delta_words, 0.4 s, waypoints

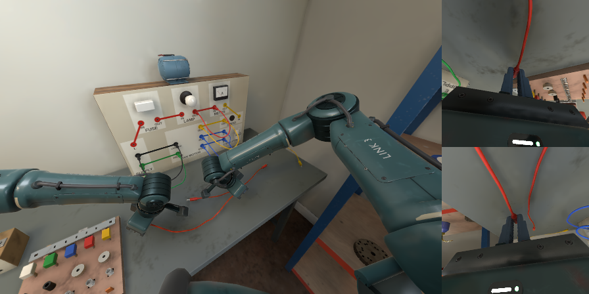R 77 453 369, 47 81 35, -59 0 81, 10. L -236 455 242, -44 89 12, -25 1 -97, 10. Base. Head -14 35. Camera 499, 0 57 82, 100 0 0

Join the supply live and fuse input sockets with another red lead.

R left 25 up 74 near 16 tipaway 4 ccw 23 tipleft 5 close 10 L right 13 up 75 away 11 tipaway 7 cw 21 close 10 B500500500 E499500
